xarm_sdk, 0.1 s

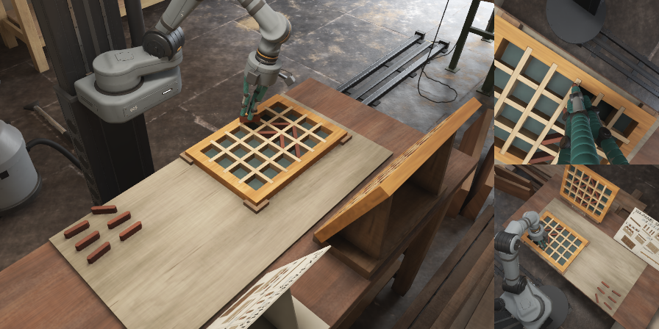R 390 240 89, -17 -18 -97, -96 26 12, 15. Base. Camera 1186 -592 963, -50 52 -69, 72 70 1
arm.set_servo_cartesian([389.7, 240.0, 88.6, 172.9, -12.6, -103.4])
arm.set_gripper_position(99)
base.move(0.0, 0.0, 0.0)

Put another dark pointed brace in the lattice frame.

arm.set_servo_cartesian([392.8, 253.6, 81.4, 172.9, -12.0, -104.0])
arm.set_gripper_position(60)
base.move(0.0, 0.3, 0.0)
